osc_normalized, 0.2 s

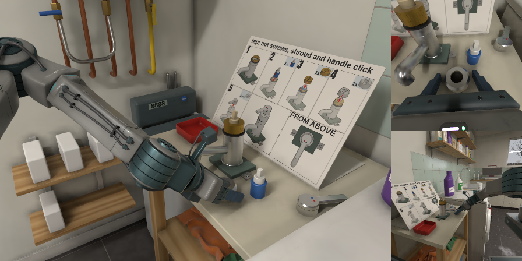R 559 -128 801, 75 -17 -64, -22 -97 -1, 76. Base. Camera 97 -405 1235, 70 54 -47, 61 -79 -1

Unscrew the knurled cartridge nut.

[-0.036, 0.011, 0.176, -0.006, 0.058, 0.020, -0.39, 0.000, 0.000, 0.000]
